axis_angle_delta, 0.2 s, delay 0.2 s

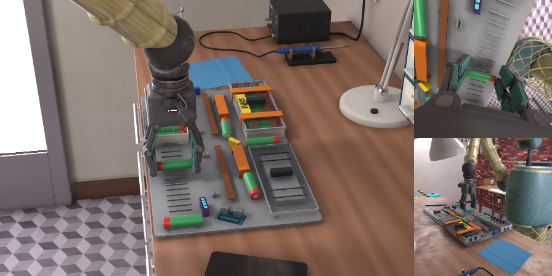R 610 17 44, 0 0 -100, -100 -7 0, 64. Camera 618 -1033 713, 4 86 -51, 100 -6 -2

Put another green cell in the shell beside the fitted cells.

position: -0.1 1.8 3.5; rotation: 0.01 -0.04 1.00 15.5; gripper: 5.5
